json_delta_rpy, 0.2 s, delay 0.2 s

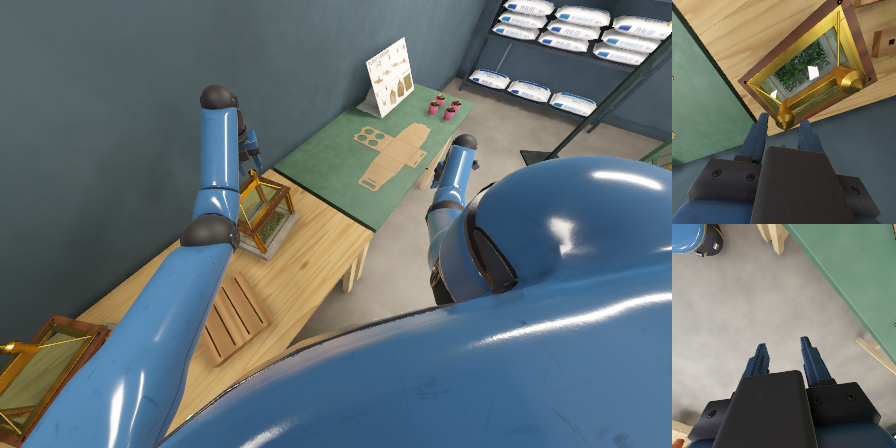R 443 -690 103, 0 0 -100, 98 -20 0, 46. L 691 -41 304, 9 -3 -100, 18 98 -2, 44. Base. Camera 93 -33 816, 48 -25 -84, -46 -89 0

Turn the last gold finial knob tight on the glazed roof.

{"left": {"position": {"x": -15.8, "y": 6.3, "z": 19.5}, "rotation": {"roll": -3.4, "pitch": -7.4, "yaw": 0.5}}}
